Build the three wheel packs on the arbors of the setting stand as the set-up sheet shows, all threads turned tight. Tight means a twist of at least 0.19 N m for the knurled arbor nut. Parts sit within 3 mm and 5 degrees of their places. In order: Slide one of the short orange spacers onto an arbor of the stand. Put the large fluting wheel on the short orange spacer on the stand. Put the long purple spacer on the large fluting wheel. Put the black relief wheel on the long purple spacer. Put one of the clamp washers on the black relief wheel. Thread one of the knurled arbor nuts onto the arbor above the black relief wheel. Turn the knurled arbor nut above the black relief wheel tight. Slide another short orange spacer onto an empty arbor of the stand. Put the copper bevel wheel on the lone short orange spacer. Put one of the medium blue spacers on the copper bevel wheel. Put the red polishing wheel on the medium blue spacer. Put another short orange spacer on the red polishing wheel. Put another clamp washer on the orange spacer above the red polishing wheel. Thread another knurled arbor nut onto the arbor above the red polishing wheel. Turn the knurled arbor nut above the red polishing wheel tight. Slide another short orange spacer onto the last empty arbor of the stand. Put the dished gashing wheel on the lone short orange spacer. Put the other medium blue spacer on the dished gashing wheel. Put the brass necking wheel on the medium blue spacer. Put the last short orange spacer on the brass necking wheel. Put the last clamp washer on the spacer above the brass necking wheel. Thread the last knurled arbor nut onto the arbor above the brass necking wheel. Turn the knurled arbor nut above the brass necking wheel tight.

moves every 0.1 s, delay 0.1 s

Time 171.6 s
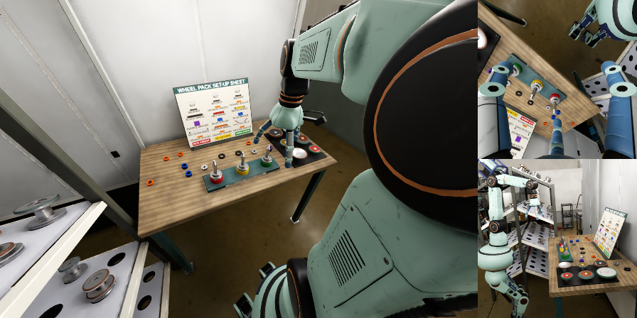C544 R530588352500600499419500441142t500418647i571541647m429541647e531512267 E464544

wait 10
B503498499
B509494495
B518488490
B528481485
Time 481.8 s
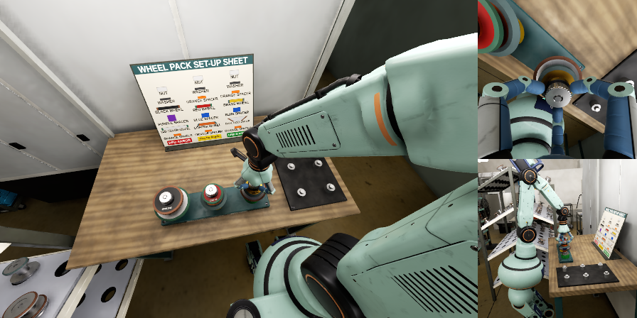C558 R510634304500600500591500542043t500470632i526515633m475515632e545508256 E490558

R500500500500450499500
R500500500500449500500
R500500501500450500500
R500500500500450499500
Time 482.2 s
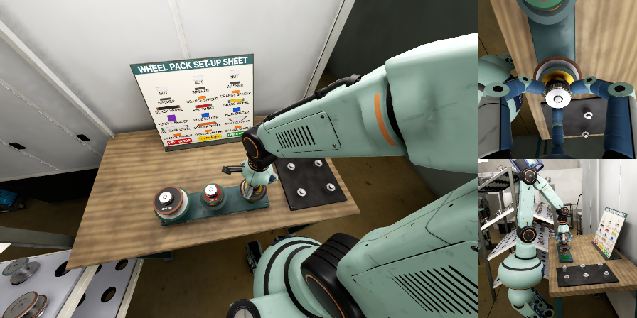C558 R510634304500600501536499593043t500470633i526515633m475515632e545508255 E490558

R500500500500450499500
R500500500500449500500
R500500500500449500500
R500500500501450499500
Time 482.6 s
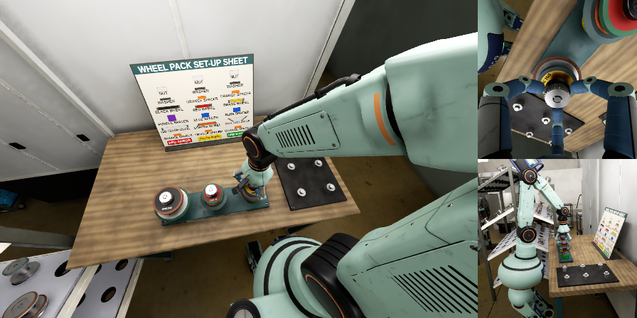C558 R510634304500600500460500592043t500470633i526515633m475515632e545508256 E490558

R500500500501450499500
R500500500500453500500
R500500500500471500500
hold
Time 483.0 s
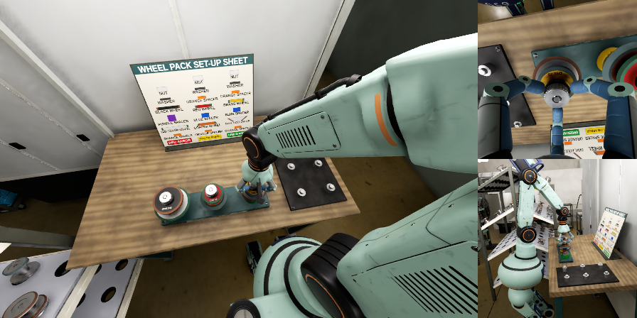C558 R510634304500600500409499541043t500470633i526515633m475515632e545508256 E490558

hold
R500500500500500500500
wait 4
R500501500
hold
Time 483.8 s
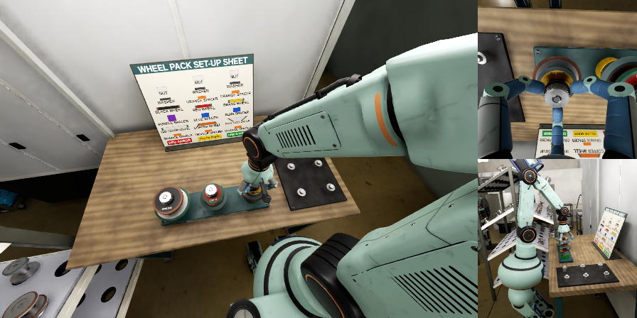C558 R510634304500600501405499532043t500470633i526515633m475515632e545508256 E490558

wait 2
Rt500506500i495498500m504497500
hold
Rt500505500i495497500
Rt500499499i496497500m499500500
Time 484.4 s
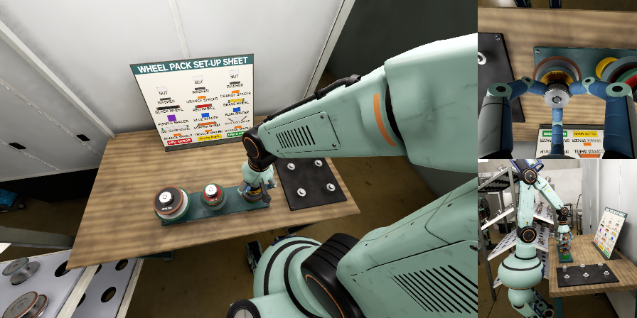C558 R510634304500600501405500532036t500474633i523513633m477513632e545508256 E490558

Ri500499500m501500500
Rt500507496i491495494m510494494
Rt500513493i484491488m518490489
Rt500514493i483490488m518489488
R500500500500512500500m517490489
